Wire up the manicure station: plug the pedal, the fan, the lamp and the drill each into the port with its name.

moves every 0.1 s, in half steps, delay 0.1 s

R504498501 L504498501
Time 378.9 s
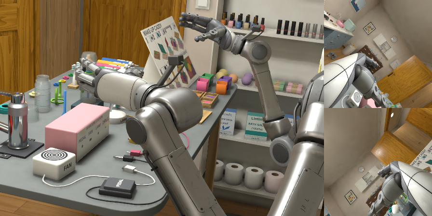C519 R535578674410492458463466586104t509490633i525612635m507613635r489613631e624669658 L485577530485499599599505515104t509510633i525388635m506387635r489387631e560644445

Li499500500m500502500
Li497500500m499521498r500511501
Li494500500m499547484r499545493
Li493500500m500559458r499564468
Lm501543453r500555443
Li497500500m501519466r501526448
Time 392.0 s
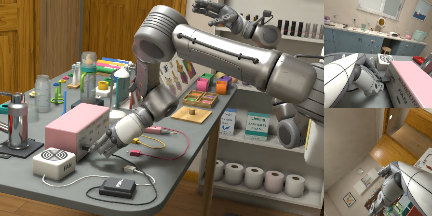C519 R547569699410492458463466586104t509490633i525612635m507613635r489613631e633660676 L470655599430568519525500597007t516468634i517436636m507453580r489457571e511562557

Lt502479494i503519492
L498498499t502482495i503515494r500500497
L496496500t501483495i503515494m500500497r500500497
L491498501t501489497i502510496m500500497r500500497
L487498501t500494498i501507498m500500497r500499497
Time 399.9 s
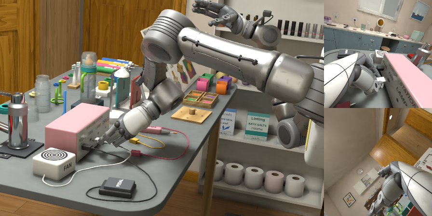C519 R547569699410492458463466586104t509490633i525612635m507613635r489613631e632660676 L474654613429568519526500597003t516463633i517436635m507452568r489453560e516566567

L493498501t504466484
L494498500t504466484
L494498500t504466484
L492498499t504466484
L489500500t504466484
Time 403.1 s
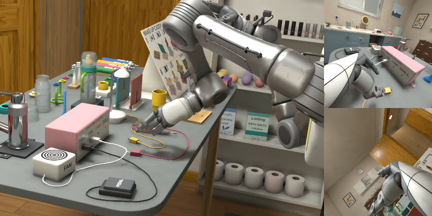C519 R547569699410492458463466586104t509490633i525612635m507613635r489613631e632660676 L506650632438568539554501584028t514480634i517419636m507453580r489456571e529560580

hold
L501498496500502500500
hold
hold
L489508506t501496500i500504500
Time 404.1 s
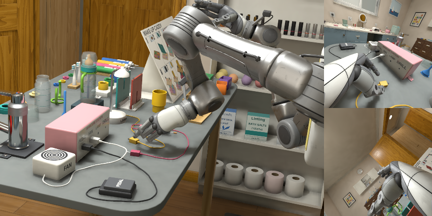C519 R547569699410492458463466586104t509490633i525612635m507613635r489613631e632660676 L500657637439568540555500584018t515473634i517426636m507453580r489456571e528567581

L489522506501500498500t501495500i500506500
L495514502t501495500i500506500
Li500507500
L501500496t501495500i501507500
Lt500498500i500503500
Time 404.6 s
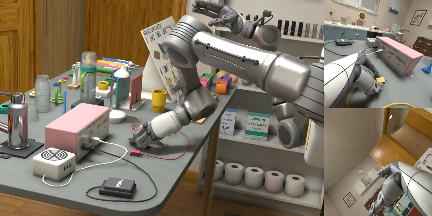C519 R547569699410492458463466586104t509490633i525612635m507613635r489613631e632660676 L498662638439569540555500584008t516467634i517434636m507453580r489456571e528571582

Lt501495499i501505498m500500499r500500499
L501496498t501489497i502511496m500500497r500500497
L500484496t502478492i504522491
L497470492500498500500t504467485i506532483m500500497r500500497
L486454481500488500500t504464483i506535481m500500497r500500497
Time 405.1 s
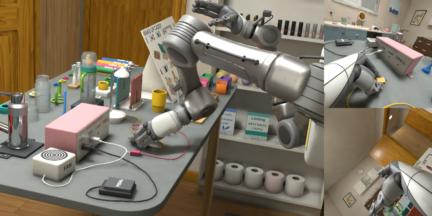C519 R547569699410492458463466586104t509490633i525612635m507613635r489613631e632660676 L498660638439569540555500584004t516465634i518437636m507453577r489456569e528568581

L474446472500476500500t504464483i506537480m500500497r500500497
L458458464502468501500t504464484m500500497r500500497
L448476458500468500500t504464484m500500497r500499497
L438496460500470500500t504464484m500500497r500499497
L439510469500476500500t504464483i506536481m500500497r500499497
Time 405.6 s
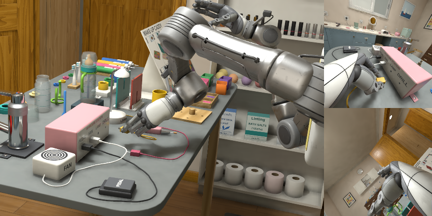C519 R547569699410492458463466586104t509490633i525612635m507613635r489613631e632660676 L488650629432569525534500594004t516465634i518437636m507452573r489456564e524566576

L454514481499486502500t505464483m500500497r500499497
L473512493t505464483m500500497
L488506497t505464483m500499497r500499498
Lt505464483r500499499
L501498498t505465483
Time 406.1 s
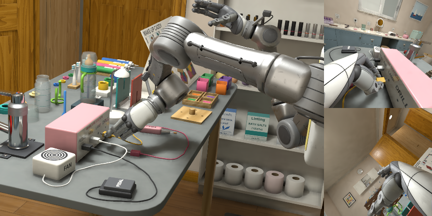C519 R547569699410492458463466586104t509490633i525612635m507613635r489613631e632660676 L478654626429568518525500597004t516464634i518437636m507452568r489454560e523570576

Lt505465483i507536480
Lt505465483
L498498499502500501500t505465484
L496498500502498501500t505465484
L493498501t505465484
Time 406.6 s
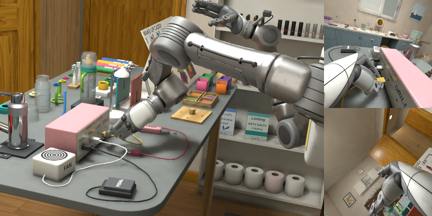C519 R547569699410492458463466586104t509490633i525612635m507613635r489613631e632660676 L478654627429568518525500597004t516464634i517437636m507451568r489454560e523571576

L494500500t505465484
L494498500t505465484
L494498500t505464484
L491498501t505465484
L487500501t505465484
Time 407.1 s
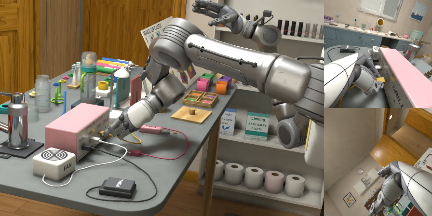C519 R547569699410492458463466586104t509490633i525612635m507613635r489613631e632660676 L476654627429568518524500597004t516464634i517437636m507451568r489454560e523572576

L484500502t505465484
L481502503t505465484
L479502504t505465484
L477502504t504465484
L477502504t504465484
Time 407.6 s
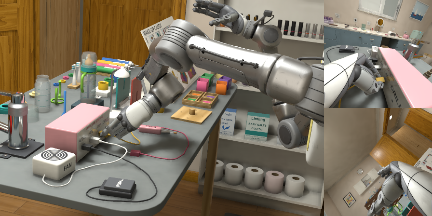C519 R547569699410492458463466586104t509490633i525612635m507613635r489613631e632660676 L474654628429568518524500597004t516464634i517437636m507451568r489454560e523573577

Lt504465484
Lt504465484
L484502502501500503500t504465484
L487502501t503473489i506529487
L494500500t501491497i502510497
L501498498t500501500i500499500
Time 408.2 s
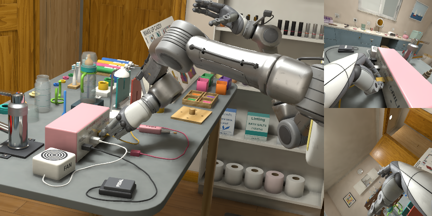C519 R547569699410492458463466586104t509490633i525612635m507613635r489613631e632660676 L474654628429568518524500597004t516464634i517436636m507451568r489454560e523573577

L503498499
L503496497t500501500
L511484494t500501500i500500499
L523472490t500503500i500499500
L549464481500498500500t499506500i499494499m500501503r500501503
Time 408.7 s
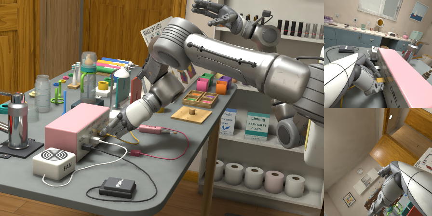C519 R547569699410492458463466586104t509490633i525612635m507613635r489613631e632660676 L476651627429568518525500597008t516466634i517434636m507451568r489454560e523570576

L574462472500496500500t498509500i499490500m500502505r500501506
L590472463500494500500t498510500i499489499m500501508r500501506
L598484460500490500500t498509500i500490500m500500507r500501506
L600502460499490497500r500501505
L597512463499490497500m500500504r500501504
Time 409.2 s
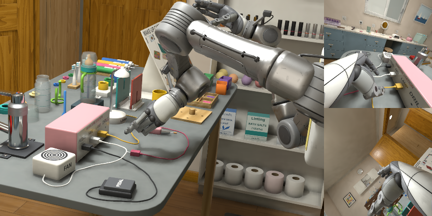C519 R547569699410492458463466586104t509490633i525612635m507613635r489613631e632660676 L499646619428568515519499598027t514479634i516420635m507453577r489456568e524561575

L575522468498490499500t500501500m500500503r500501503
L552526478500492500500
L526518489
L509508495
hold
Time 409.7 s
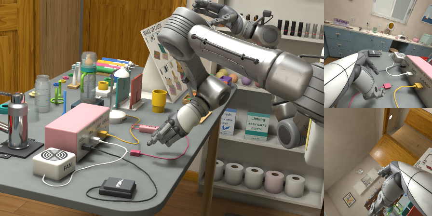C519 R547569699410492458463466586104t509490633i525612635m507613635r489613631e632660676 L511650614427568511515499599028t514480634i516419635m507453580r489457571e525565577

hold
L487508499t500499500i500502500
L473520502t501495500i500505500
L464528503498502499500
L465532501i500505500
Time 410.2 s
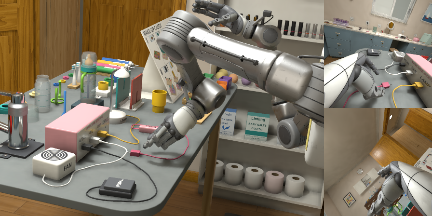C519 R547569699410492458463466586104t509490633i525612635m507613635r489613631e632660676 L507654614428568511514500599024t514478634i516422635m507453580r489457571e524567577

L471532501t501497500i500505500
L478528500i500505500
L487520499t501497500i500505500
L494514498t500497501i500505500
L499506497t500497501i500505500
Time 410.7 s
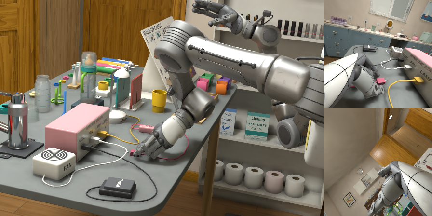C519 R547569699410492458463466586104t509490633i525612635m507613635r489613631e632660676 L501661615428568511515501599016t515473634i516429636m507453580r489457571e524574577

Lt500496500i500505500
Lt501495500i500505500
Lt501494500i501505500
Lt501495500i501506500
Lt501494500i501506500
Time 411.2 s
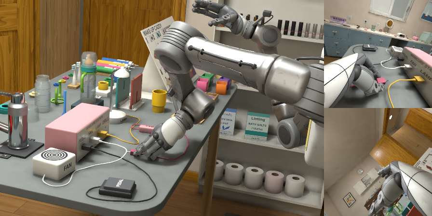C519 R547569699410492458463466586104t509490633i525612635m507613635r489613631e632660676 L501662615428568511515500599008t515468635i517436636m507453580r489457571e524574577

Lt501493498i501506498
L499500497t502481494i503517493m500500498r500500497
L499496497t504468487i506529485m500500496
L501482498t505463483i507534481r500500497
L500464500t504468487i506530485m500500497r500500497
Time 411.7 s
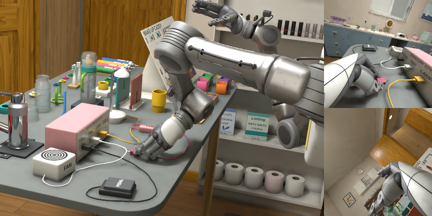C519 R547569699410492458463466586104t509490633i525612635m507613635r489613631e632660676 L501661615428568511515500599004t516466634i517438635m507453577r489457569e524574577

L497444507500504500500t502477491i504522490m500500497r500500497
L489438522500506500500t501484495i503516494m500500497r500500497
L478454543500506500500t501484495m500500497r500499497
L468478558500508500500t502484495m500500497r500499497
L463496565500508500500t502480493i501518492m500500497r500499497
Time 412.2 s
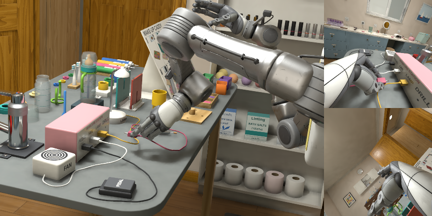C519 R547569699410492458463466586104t509490633i525612635m507613635r489613631e632660676 L497649623429569514519501598005t516466634i518438636m507452573r489456564e525565577

L459506563502508501500t503476491i503522490m500500497r500499497
L455514557502508501500t503473489i504525488m500500497
L458518546502506501500t504470488i506529486m500499498r500499499
L467518528502504501500t504467486i505532483m500499498r500498499
L480512513t505465484i505534481
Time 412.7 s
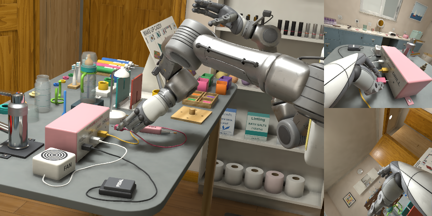C519 R547569699410492458463466586104t509490633i525612635m507613635r489613631e632660676 L485653639430569517524501597005t516465634i518438635m507452568r489454561e531575585

L490506503t505465484
Lt504469487i505530485
Lt503477492i504523490m500500499r500500499
L501498498t502484495i503516494
Lt502484495
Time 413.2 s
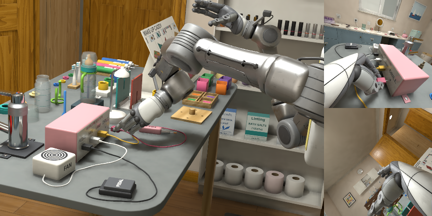C519 R547569699410492458463466586104t509490633i525612635m507613635r489613631e632660676 L484654639429569518525500597005t516466634i519438635m507451567r489453559e531576585

Lt502484495
Lt502484495m500500501r500500501
L499498497501496503500
L496498499501494503500
Re499500497 L496498500e503522503
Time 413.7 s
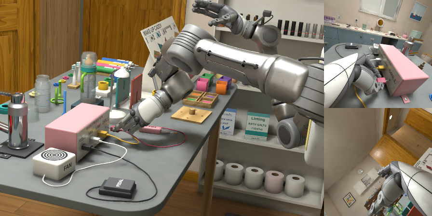C519 R547569699410492458463466586104t509490633i525612635m507613635r489613631e632660676 L483654640428568517523500597005t516466634i518438635m507451567r489453560e532577586

L494498500e499520497
L492498499e496518499
Re497502501 L492498499e500518500
L493498501e503518503
L489496500t503483494i502517493e501520503
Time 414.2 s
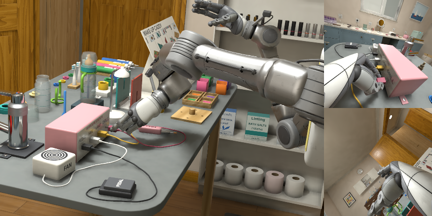C519 R547569699410492458463466586104t509490633i525612635m507613635r489613631e632660676 L481654640428568516522500597005t516466634i518437635m507451568r489453560e531580585

L487500501t504479493i503521491e500524500
L484502502t504475491i504524489
L484502502t505472489i504528487
L484500502t505468487i505531485e503520503
L480500503t505465484i507533482e502522501
